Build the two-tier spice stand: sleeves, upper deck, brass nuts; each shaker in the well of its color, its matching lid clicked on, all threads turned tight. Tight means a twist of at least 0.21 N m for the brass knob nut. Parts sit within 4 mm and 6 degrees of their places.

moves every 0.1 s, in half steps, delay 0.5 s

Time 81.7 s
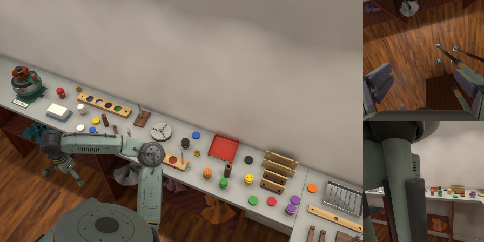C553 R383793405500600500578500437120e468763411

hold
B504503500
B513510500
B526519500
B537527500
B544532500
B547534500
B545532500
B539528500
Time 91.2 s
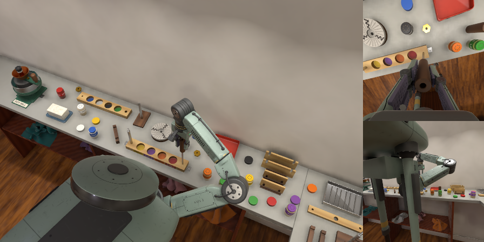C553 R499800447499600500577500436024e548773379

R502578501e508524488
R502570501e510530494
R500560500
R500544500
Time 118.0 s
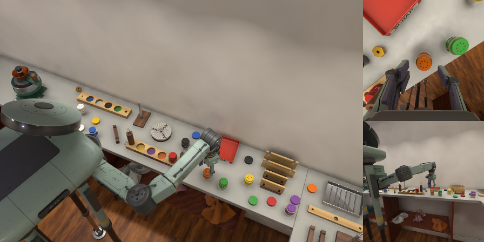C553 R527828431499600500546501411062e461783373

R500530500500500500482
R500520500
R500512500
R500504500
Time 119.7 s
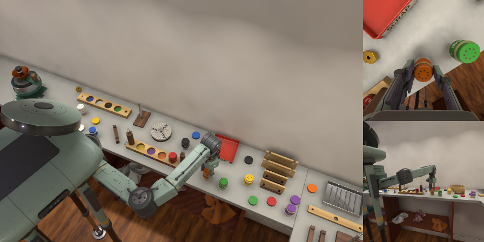C553 R528836432500600500546500411040e461787372

R399446500e445470467
R399452513e451468477
R398458528e462470487
R405470550
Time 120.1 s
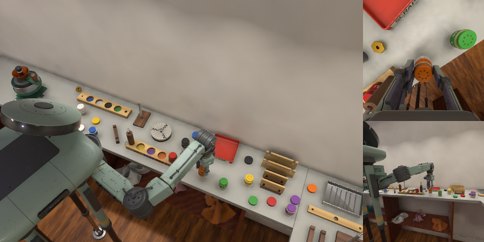C553 R520828431500600500546500411040e456782369

R415480569e511484514
R426498586e537496528
R438516590e548498538
R451538583502498501500e544500536
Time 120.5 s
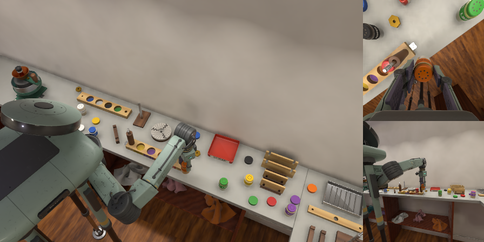C553 R499816432501600500546500411040e445775362

R462556566e536502530
R475566539
R487566520
R495544509
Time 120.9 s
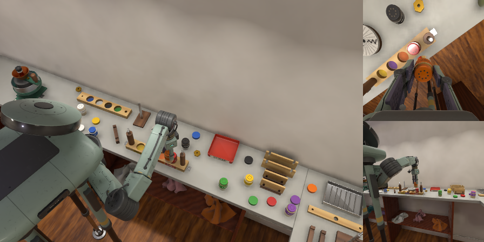C553 R481812445500600499546499411040e446772364

hold
hold
hold
hold
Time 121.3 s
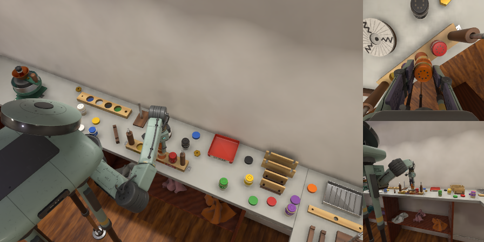C553 R473822458500600499546499411040e453772371

hold
R503500499
hold
hold
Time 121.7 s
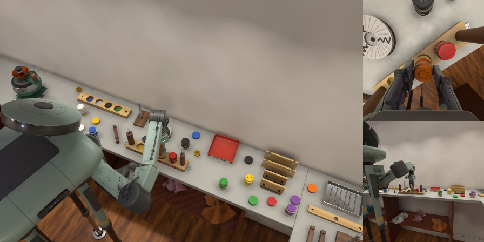C553 R472828459500600500546500411040e455775371

hold
R500506500
R500514500
R500522500
R500526500
R500522500e500502500
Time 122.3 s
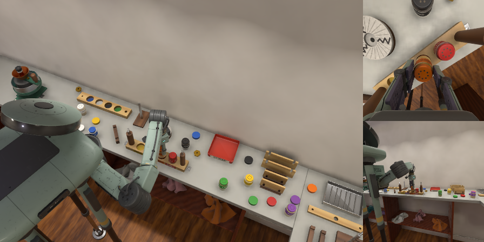C553 R472828459500600500546500411040e455775371

R498516499
hold
R500502500
hold
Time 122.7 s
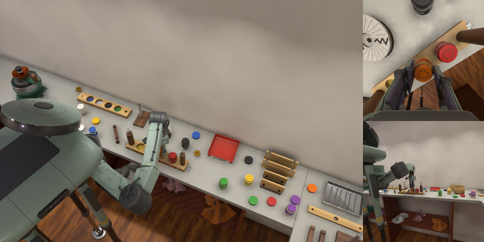C553 R473832459500600500546500411040e455776370

hold
R500502500500500500515
hold
hold
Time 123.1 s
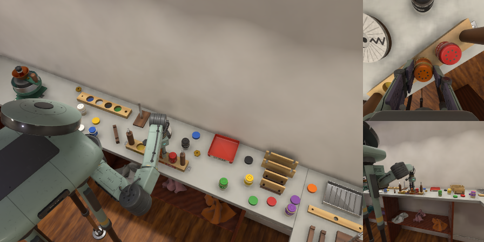C553 R472834459500600500546500411040e455777370

hold
hold
hold
R500484500
R500454500
